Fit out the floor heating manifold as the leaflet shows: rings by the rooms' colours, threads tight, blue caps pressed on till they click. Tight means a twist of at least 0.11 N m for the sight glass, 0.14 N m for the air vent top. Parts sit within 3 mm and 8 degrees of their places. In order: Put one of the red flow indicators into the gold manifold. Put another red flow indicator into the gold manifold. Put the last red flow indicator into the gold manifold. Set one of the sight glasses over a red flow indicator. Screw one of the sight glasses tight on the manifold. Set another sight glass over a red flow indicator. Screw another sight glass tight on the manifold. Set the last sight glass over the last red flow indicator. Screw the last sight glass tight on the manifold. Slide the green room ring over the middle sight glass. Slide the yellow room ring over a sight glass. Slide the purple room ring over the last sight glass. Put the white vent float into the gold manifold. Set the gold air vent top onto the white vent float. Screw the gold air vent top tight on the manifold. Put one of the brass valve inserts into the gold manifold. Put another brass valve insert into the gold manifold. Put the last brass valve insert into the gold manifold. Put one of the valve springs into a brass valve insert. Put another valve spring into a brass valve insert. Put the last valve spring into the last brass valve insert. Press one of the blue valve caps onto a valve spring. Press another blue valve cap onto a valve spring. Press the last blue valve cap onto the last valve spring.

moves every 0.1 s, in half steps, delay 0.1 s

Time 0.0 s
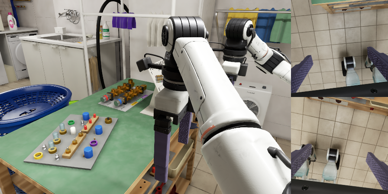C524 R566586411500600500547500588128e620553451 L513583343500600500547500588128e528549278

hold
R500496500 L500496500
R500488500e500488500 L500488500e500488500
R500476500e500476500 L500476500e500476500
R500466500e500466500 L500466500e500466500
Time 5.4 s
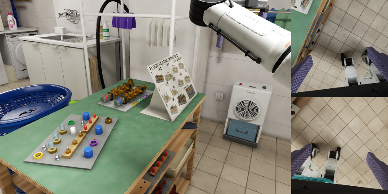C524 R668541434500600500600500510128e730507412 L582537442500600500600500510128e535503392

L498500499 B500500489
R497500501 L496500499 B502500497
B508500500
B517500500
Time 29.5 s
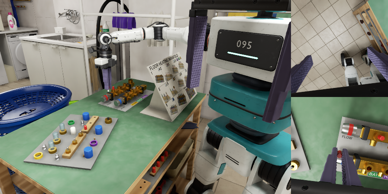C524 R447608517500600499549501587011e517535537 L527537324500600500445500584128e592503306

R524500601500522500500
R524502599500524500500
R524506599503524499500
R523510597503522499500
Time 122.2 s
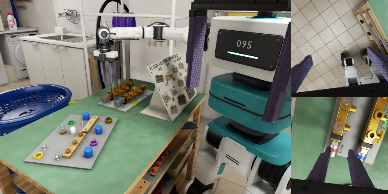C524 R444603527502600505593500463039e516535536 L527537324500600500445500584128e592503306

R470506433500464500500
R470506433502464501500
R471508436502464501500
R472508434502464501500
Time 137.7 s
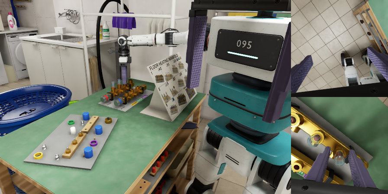C524 R464618568500600500503500600043e535544544 L527537324500600500445500584128e592503306

R500500500500496500500
R500500500500462500500
R498500499500420500500e498500499
R498500499500398500500
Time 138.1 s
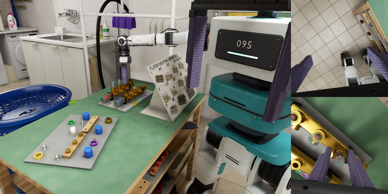C524 R464618568500600500491500600038e535544544 L527537324500600500445500584128e592503306

R500500500500392500500e500502500
R502500501500392500500
R500500500500392500500
R500500500500392500500e500498500
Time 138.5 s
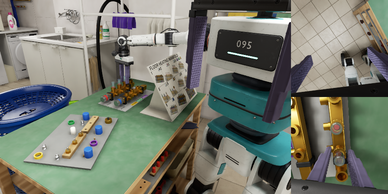C524 R464618568500600500422500563038e535544544 L527537324500600500445500584128e592503306

R500500500500392500500
R500500500500392500500
R500500500500392500500e500500500
R500500500500392500500
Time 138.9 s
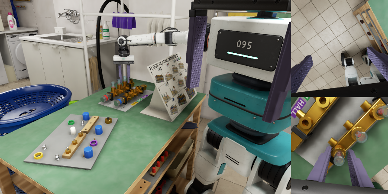C524 R464618568500600500401500485038e535542544 L527537324500600500445500584128e592503306

R500500500500392500500
R500500500500392500500e500502500
R500500500500392500500
R501500503500392500500
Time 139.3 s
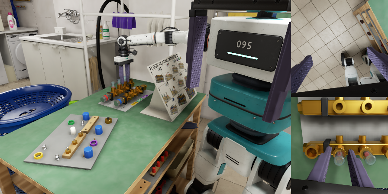C524 R464618568500600500445500417038e535543544 L527537324500600500445500584128e592503306

R500500500498392499500e501502498
R498500499498392499500
R500500500500392500500
R502500501500392500500e502500501
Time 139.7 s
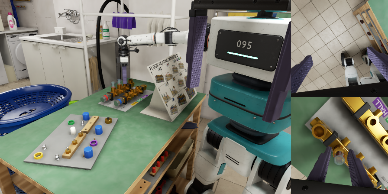C524 R464618568500600500524500403038e534542544 L527537324500600500445500584128e592503306

R500500500500392500500
R500500500500392500500
R500500500498392499500e498498499
R500500500498392499500
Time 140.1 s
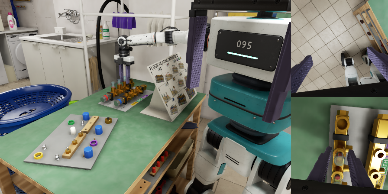C524 R464618568500600500588500452038e535541544 L527537324500600500445500584128e592503306

R500500500500392500500e500502500
R500500500500392500500
R500500500500392500500
R500500500500392500500e500502500
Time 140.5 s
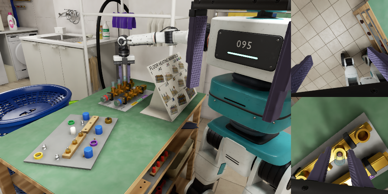C524 R464618568500600500595500533038e535541544 L527537324500600500445500584128e592503306

R500500500500394500500
R500500500500430500500
R500500500500472500500
hold
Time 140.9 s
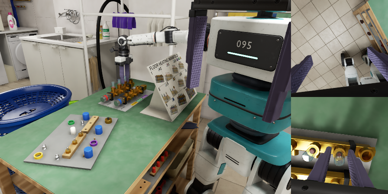C524 R464618568500600500550500586038e535541544 L527537324500600500445500584128e592503306

hold
R500500500500502500462
hold
hold
hold
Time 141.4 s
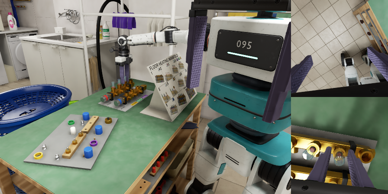C524 R464618568500600500548500588035e535541544 L527537324500600500445500584128e592503306

R500500500500504500500
R500500500500538500500
R500500500500580500500e500504500
R500500500500602500500
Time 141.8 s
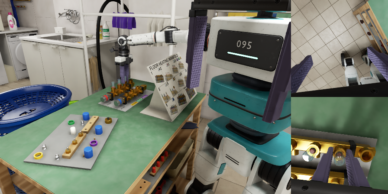C524 R464618568500600500559500581029e535541544 L527537324500600500445500584128e592503306

R500500500500608500500e498506499
R500500500500608500500
R500500500500608500500
R500500500500608500500e500504500
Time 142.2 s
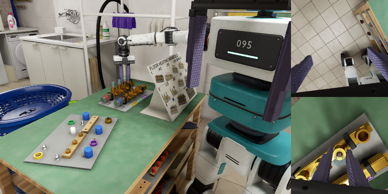C524 R464618568500600500599500514029e535542544 L527537324500600500445500584128e592503306

R500500500500608500500
R500500500500608500500
R500500500500608500500e496502500
R500500500500608500500
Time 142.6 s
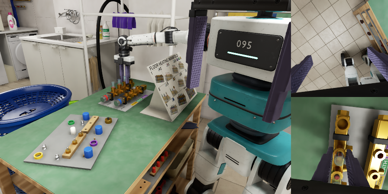C524 R464618568500600500577500437029e535541544 L527537324500600500445500584128e592503306

R500500500500608500500e500504500
R500500500500608500500
R500500500500608500500e498506499
R500500500500608500500
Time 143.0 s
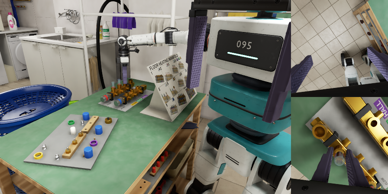C524 R464619568500600500506500400029e535542544 L527537324500600500445500584128e592503306

R500500500500608500500
R500500500500608500500e500504500
R500500500500608500500
R500500500500608500500
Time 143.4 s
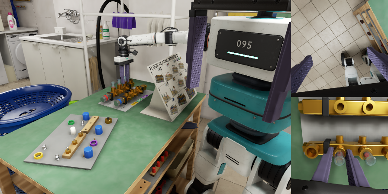C524 R464619568500600500430500428029e535543544 L527537324500600500445500584128e592503306

R500500500500608500500e500502500
R500500500500608500500
R500500500500608500500e500504500
R500500500500608500500
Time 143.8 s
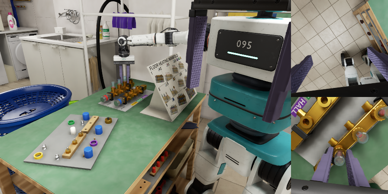C524 R464619568500600500400500503029e535543544 L527537324500600500445500584128e592503306

R500500500500608500500e500502500
R500500500501608498500
R500500500500608500500e498508499
R500500500500608500500
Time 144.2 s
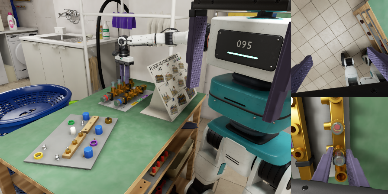C524 R464619568500600500435500576029e535543544 L527537324500600500445500584128e592503306

R500500500500606500500
R500500500500572500500
R500500500500528500500
hold
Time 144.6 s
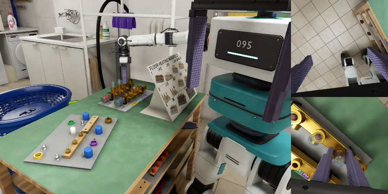C524 R464619568500600500500500600029e535544544 L527537324500600500445500584128e592503306

hold
R500500500500500500514
R500500500500500500509
hold
hold
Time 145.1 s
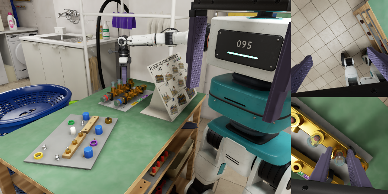C524 R464619568500600500503500600043e535544544 L527537324500600500445500584128e592503306

R500500500500482500500e498506499
R500500500500440500500
R500500500500406500500e500500500
R500500500500394500500
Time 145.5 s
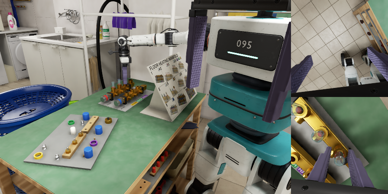C524 R464619568500600500472500596038e535544544 L527537324500600500445500584128e592503306

R498500499500392500500e498500499
R500500500500392500500
R500500500500392500500
R500500500500392500500e500500500
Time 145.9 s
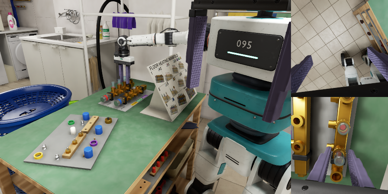C524 R464619568500600500411500545038e535543544 L527537324500600500445500584128e592503306

R500500500500392500500
R500500500500392500500
R500500500500392500500e500502500
R500500500500392500500
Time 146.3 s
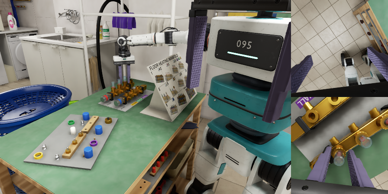C524 R464619568500600500407500464038e535542544 L527537324500600500445500584128e592503306

R500500500498392499500
R500500500498392499500e498498499
R499500502499392502500
R500500500499392502500
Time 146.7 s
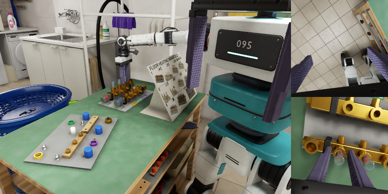C524 R464619568500600500463500407038e534542544 L527538324500600500445500584128e592503306

R500500500500392500500e500500500
R500500500500392500500
R500500500500392500500e500502500
R500500500500392500500
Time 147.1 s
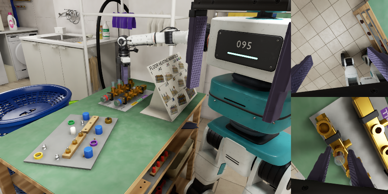C524 R464619568500600500544500410038e535542544 L527537324500600500445500584128e592503306

R500500500500392500500
R500500500500392500500e500502500
R500500500500392500500
R500500500500392500500
